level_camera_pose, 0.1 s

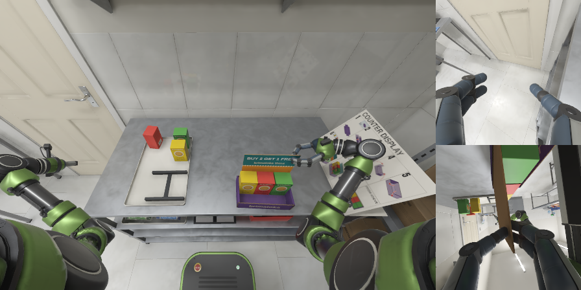R 304 521 359, -92 35 -20, 20 -4 -98, 0, tips 0 -7 144, 12 7 146, -12 6 147. L -714 609 392, -51 69 52, 86 38 33, 72, tips 0 45 145, 12 -44 147, -12 -44 147. Base. Head 0 50. Camera 1590, 0 77 64, 100 0 0
R576630340408535480520496402000t500500500i500500500m500500500 L321652348449569552586538533072t500500500i500500500m500500500 B500500500 E500500

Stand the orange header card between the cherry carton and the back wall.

R576639340408535481519496402000t500520489i500477487m500476486 L321652348449569552586539533072i500499500m500499500
